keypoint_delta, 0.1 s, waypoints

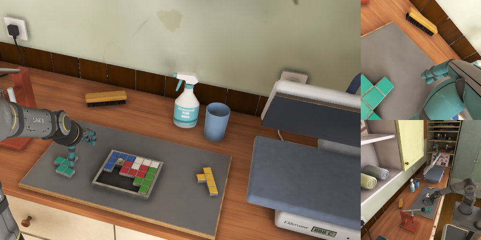R -229 727 731, 0 100 0, 33 0 94, 81, tips 12 -10 103, 18 89 104, 4 89 105. Base. Camera 1656, 5 62 78, 100 -8 0

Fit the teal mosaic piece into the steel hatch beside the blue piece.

R460507495499501502502500501t500501500i500499500m500501500 B500500500
